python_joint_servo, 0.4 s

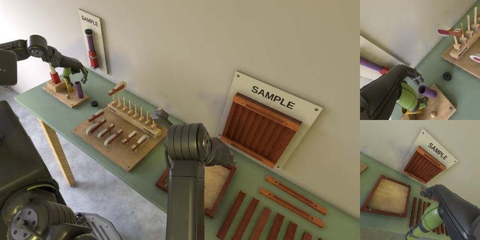R joints 114 76 -73 117 -91 95 -140, 402 -335 258, 0 0 -100, 100 0 0, 96, tips 15 -12 123, 21 106 124, 4 106 125, -13 107 122, -28 104 102. L joints 106 99 -93 126 78 -69 28, 377 406 101, 0 0 -100, -100 2 0, 39, tips 15 -20 124, 23 -74 125, 6 -74 125, -10 -40 66, -21 -39 59. Torso joints 307. Base. Camera 83 -521 772, 53 49 -70, 74 -67 9
right.servo_j([1.992, 1.326, -1.276, 2.035, -1.590, 1.662, -2.445])
right.gripper.move(0.096)
right.move_thumb(0.015, -0.012, 0.123)
right.move_index(0.021, 0.106, 0.124)
right.move_middle(0.004, 0.106, 0.125)
right.move_ring(-0.013, 0.107, 0.122)
right.move_little(-0.028, 0.104, 0.102)
left.servo_j([1.853, 1.736, -1.630, 2.202, 1.370, -1.197, 0.487])
left.gripper.move(0.039)
left.move_thumb(0.015, -0.020, 0.124)
left.move_index(0.023, -0.074, 0.125)
left.move_middle(0.006, -0.074, 0.125)
left.move_ring(-0.010, -0.040, 0.066)
left.move_little(-0.021, -0.039, 0.059)
torso.move(0.307)
base.move(0.000, 0.000, 0.000)

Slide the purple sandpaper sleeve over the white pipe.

left.servo_j([1.832, 1.744, -1.646, 2.211, 1.347, -1.167, 0.494])
left.move_index(0.024, -0.074, 0.125)
